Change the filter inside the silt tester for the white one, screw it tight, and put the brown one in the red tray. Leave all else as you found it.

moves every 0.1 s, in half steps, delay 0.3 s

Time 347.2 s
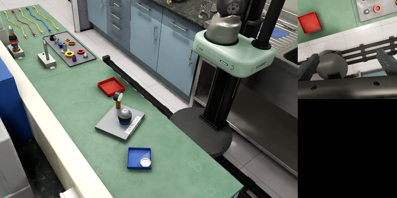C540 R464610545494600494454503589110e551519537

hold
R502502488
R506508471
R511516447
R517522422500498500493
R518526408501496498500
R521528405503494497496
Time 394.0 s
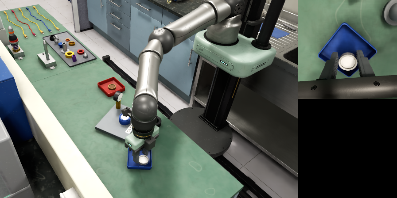C540 R510688393500600500569500572034e524623481

R483484535501474498500
R482486537501470498500
R482488540500468500500
R482486543500466500500
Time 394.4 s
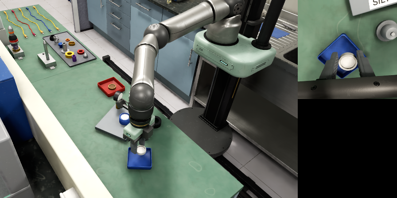C540 R507683399499600500557500582034e520621488

R479486546500466500500e479500546
R477486549500466500500e481504547
R476488550501468498500
R477488551501468498500
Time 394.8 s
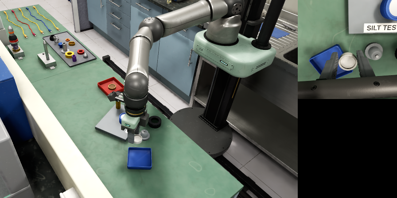C540 R502680408500600500534500594034e514619497

R478490547500466500500
R479492543500466500500e488496545
R483494538500468500500e490498536
R484496537500468500500e491498535
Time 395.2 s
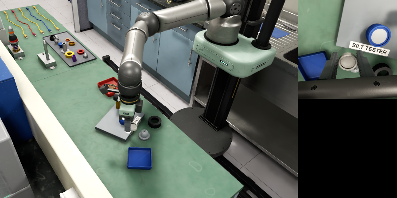C540 R497677420500600500509500600034e510618508

R483498535500472500500e493498533
R483502535501478498500e495504530
R485510530501480498500e498506530
R491518523500482500500
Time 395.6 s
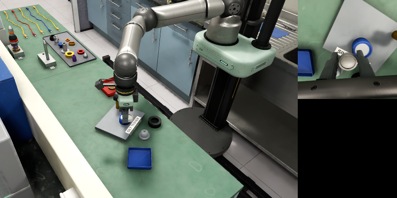C540 R493676428500600500483500599034e507617517

R494512513
R497504503500498500500
hold
hold
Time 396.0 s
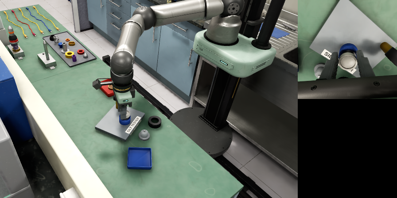C540 R490678435500600500469500595034e507618523

R500506500
R500512500
R500514500
R500512500
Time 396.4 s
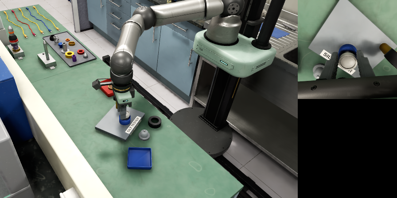C540 R490678434500600500469500595034e507618524

R500508500
hold
hold
R500502500500500500513
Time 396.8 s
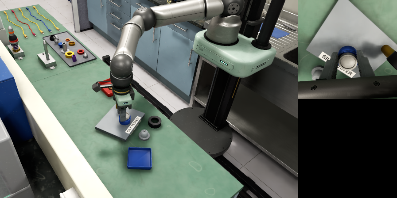C540 R490681435500600500469500595035e507619523

hold
hold
hold
R500494500
R500482500499500502500
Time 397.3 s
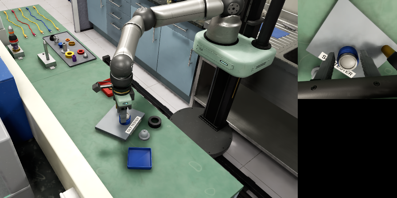C540 R490681435500600500469500595047e507620523

R503472497495496506500e497492510
R508470494491488513500e497496519
R515478492487484518497e496494526
R519488490486484520500e497496529
R520496488486484520500e499504523
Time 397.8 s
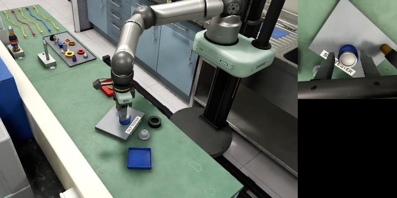C540 R490678434498600498468501595047e506618525

R520498488485484521500
R523500485483482523500
R526502485483482523500
R529504485483482523497e503516518
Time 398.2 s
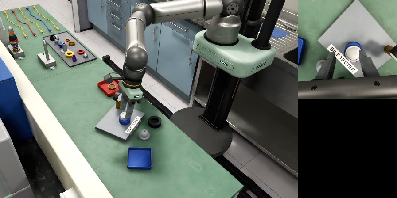C540 R494675432484598487456505590044e506618530

R531506485485482521496
R533504483485482521500
R531504485485482524500e498488509
R529506485483482523500e497482510
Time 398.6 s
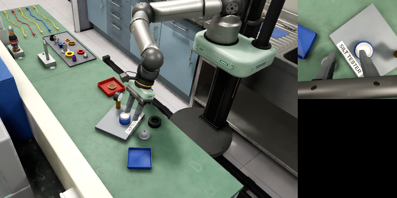C540 R500675429470591472443507582042e506619535

R526506485483482523500e501500508
R524506487485484521500e504518511
R523506488487484518500e503512505
R520510488489486517500e500496497
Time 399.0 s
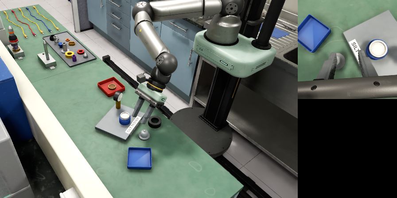C540 R507676425460581456431505572040e506618538

R517516486490488515500e498494493
R515514489492492509500
R507508495
R500502500
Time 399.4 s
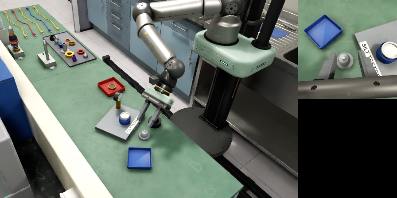C540 R512677422455569443422501563040e506620539

hold
hold
hold
R494514498
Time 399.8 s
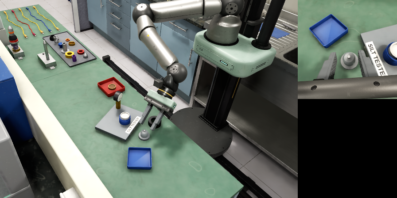C540 R514679421454565439420500560040e506621538

R491528495
R494528492
R495522493
R495520496
R495518496
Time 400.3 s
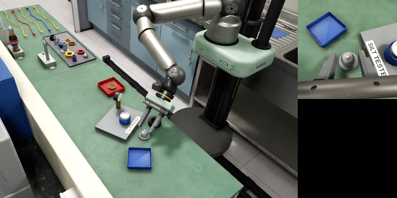C540 R513683420455565439420500560040e507622537

Re500498494
R501502498
hold
R500500500500500500497
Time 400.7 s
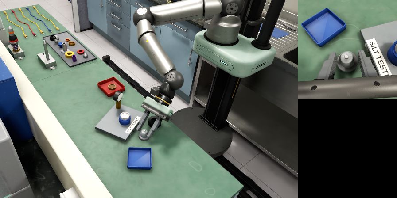C540 R512687419454565439420500560040e507624536

hold
R500500500500500500497
hold
R500500500500500500497
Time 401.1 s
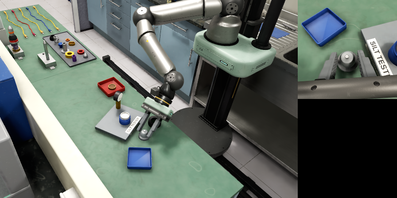C540 R512687419454565439420500560037e507624536

hold
R500500500500500500497
hold
R500500500500500500497
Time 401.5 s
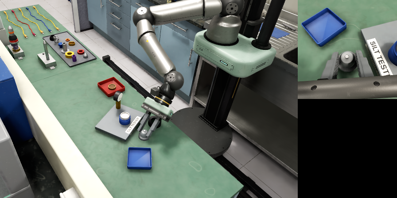C540 R512687419454565439420500560031e507624536

hold
R500500500500500500497
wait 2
R499482502500502500500
R496464502500504500500
R487448510502510501500e493468502
R473440522502516501500e494468513
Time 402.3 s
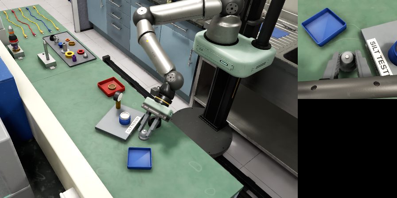C540 R512687419454565439420500560028e507624536

R456446536500520500500e495472530
R440462546500520500500e497474540
R437480549500518500500e501484543
R443492546499518502500e502490538
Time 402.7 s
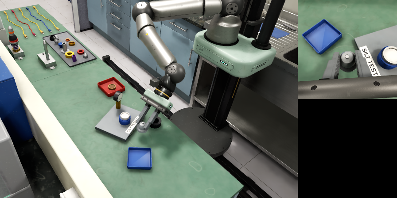C540 R509677422450565443425500566028e506617537

R456504533499514502500e502500528
R473512519500506500500e503504515
R489510509e502504507
R497502503
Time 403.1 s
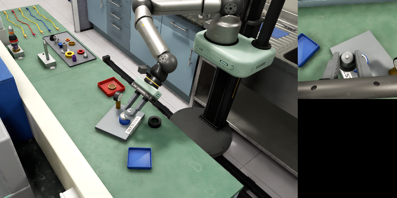C540 R495671432442565451435500576028e505613546

R500500500
hold
hold
R501506498
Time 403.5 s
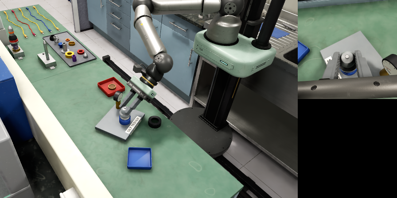C540 R492673435441565452437500578028e506614548

R501512498
R500514500
R500512500
R500508500
R500506500
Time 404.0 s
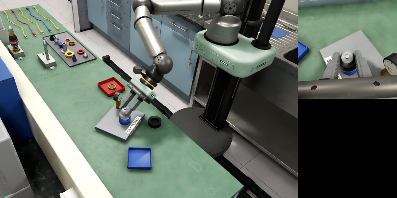C540 R492675434440565452437500578028e506614548

R500504500
hold
hold
R500502500
R500502500500502500511
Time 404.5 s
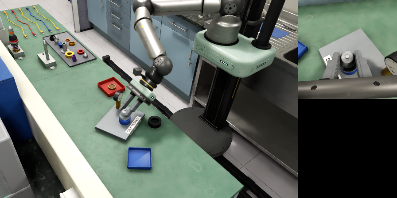C540 R492676434440564452437500578028e506615548

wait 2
R500498500
R502494501
R505480504e499492507
R509466508501500498503e499484507
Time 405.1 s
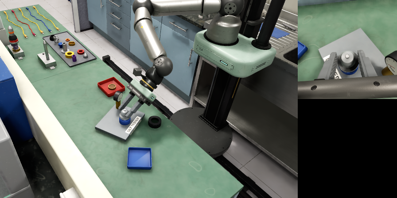C540 R492676434440564453438500579039e506616547

R515464510504502495500e496472507
R519470508506502490505e497470497
R523484507510506482500e496478489
R530498505514508478504
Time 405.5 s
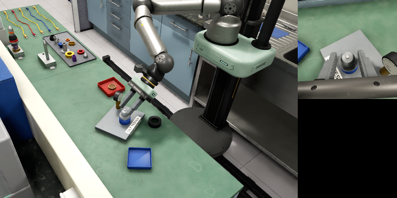C540 R493672435440565453438500579042e506614548

R534508503516510475500
R534512503516510472505
R537516503516510469500e499500467
R540520503518512470504e499512467
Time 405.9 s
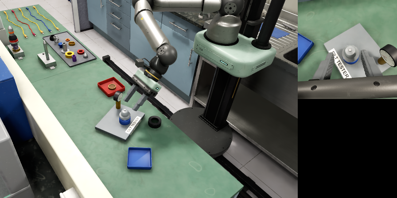C540 R498668437447575460441502581051e505608546

R544524501518512470500e500514463
R545524499518510470505e500512466
R541522501518510470500e502516467
R538520501518510470503
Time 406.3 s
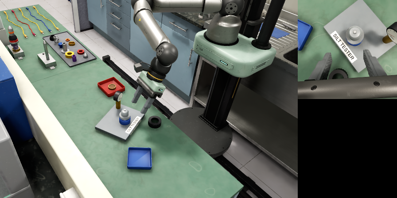C540 R507672438463589475449503586060e504608539

R536520501515510473500
R531518500512510476500
R526522501513508479500
R523526501509504484500e505526485
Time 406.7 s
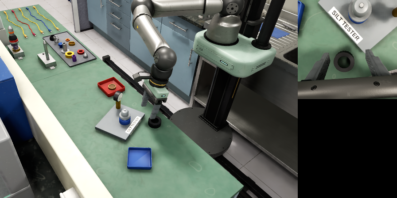C540 R516677438483598490457502590068e505611531

R514518499505502491500
hold
R500500500
hold
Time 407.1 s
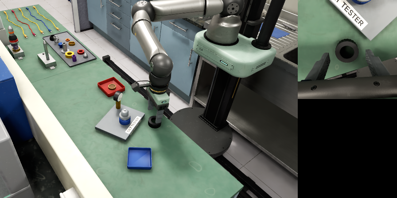C540 R523682438499600499462500593068e506615527

hold
hold
R500512500
R500524500
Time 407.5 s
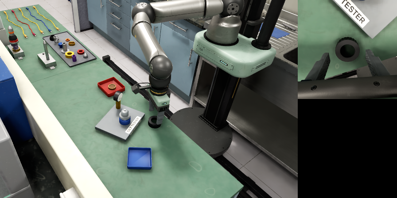C540 R523682438500600500463500593068e506616526

R500530500
R500530500e503518503
R500528500e504520498
R500524500e503514500
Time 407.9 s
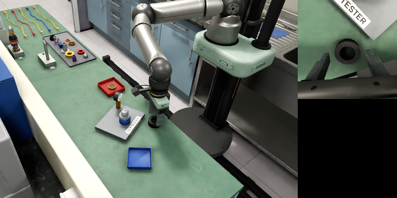C540 R523686438500600500462500593068e506617526

R500514500e502508501
hold
hold
R500500500500500500460
